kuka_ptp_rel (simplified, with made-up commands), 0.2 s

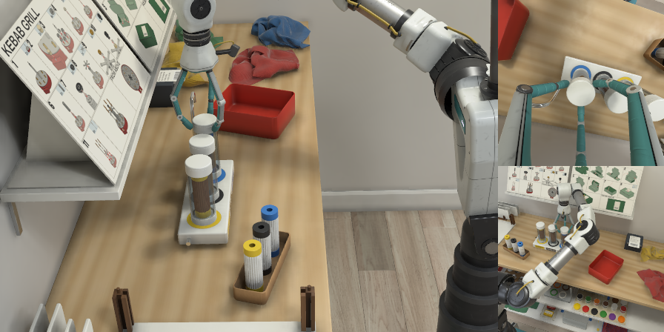R joints 128 33 -119 71 -62 90 135, 635 -173 185, 0 0 -100, 24 97 0, 55, tips 0 -34 200, 29 17 200, -30 17 200. Torso joints 271. Base. Camera 401 1331 1042, 8 -84 -54, -100 -6 -5

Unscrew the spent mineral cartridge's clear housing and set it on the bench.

PTP_REL {A1 -0.40, A2 0.12, A3 0.71, A4 -0.15, A5 -0.47, A6 0.37, A7 -6.91}
GRIP(39.2)
SET_thumb({thumb_x 0.0, thumb_y 3.4, thumb_z -1.3})
SET_index({index_x -4.4, index_y -2.6, index_z -1.3})
SET_middle({middle_x 4.6, middle_y -2.7, middle_z -1.7})
